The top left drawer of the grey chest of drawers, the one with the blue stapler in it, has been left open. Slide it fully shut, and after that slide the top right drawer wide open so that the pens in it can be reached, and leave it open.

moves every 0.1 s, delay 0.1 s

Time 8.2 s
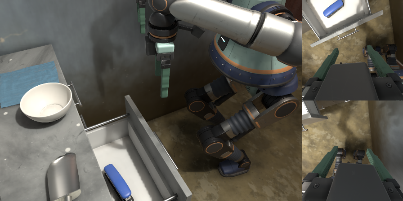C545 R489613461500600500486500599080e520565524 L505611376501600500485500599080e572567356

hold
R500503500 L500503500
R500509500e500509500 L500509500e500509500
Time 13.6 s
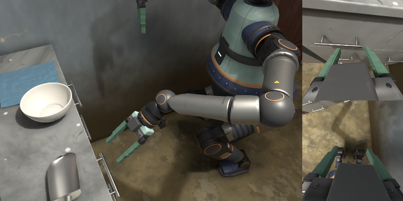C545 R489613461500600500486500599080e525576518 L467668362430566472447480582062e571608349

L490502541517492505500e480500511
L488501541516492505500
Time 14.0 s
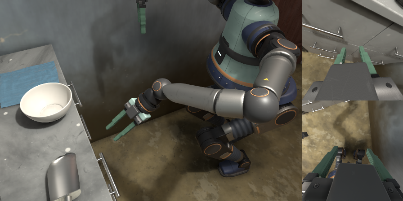C545 R489613461500600500486500599080e524576518 L463668380429567479440457568036e563609354

L484502537516492505500
L482502537516492505500
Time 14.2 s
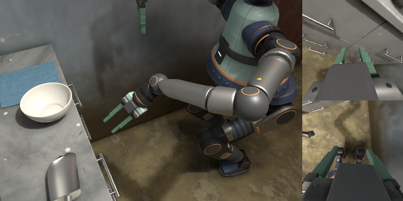C545 R489613461500600500486500599080e524576518 L460669389427567483438447558036e558610357

L481502537516492505500
L480501538516493505500
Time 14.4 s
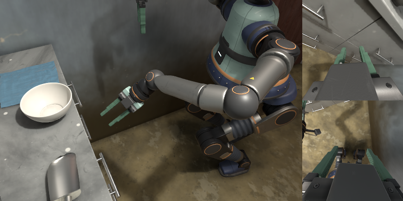C545 R489613461500600500486500599080e525576518 L456669397426566486437439547036e554612360

L479501537516492506500e480509521
L479502536516492506500
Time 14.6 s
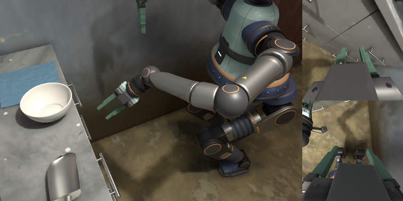C545 R489613461500600500486500599080e525576518 L452670405424565490436431535036e549615365

L478503536516492505500
L477503533516492505500
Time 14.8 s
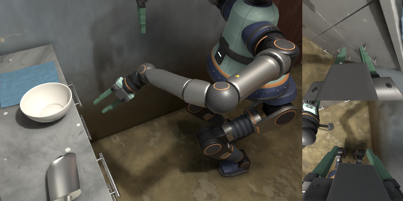C545 R489613461500600500486500599080e525577518 L447670413422562492438425522036e545617370

L476503534517492505500
L475504533516492506500
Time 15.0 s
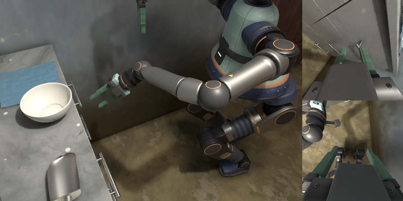C545 R489613461500600500486500599080e525577518 L442671421421561495439421509036e541620375

L474505530515493506500
L474506526515493505500
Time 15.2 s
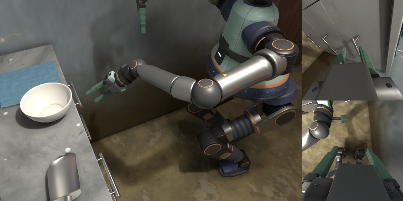C545 R489613461500600500486500599080e525577518 L437672428419558497442419495036e537624382

L478505517512494504500
L484505510508496503500
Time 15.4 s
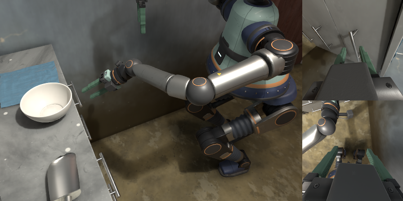C545 R489613461500600500486500599080e525577518 L431673434417555499446418483036e535628389

L492504504
L497501501501500501500
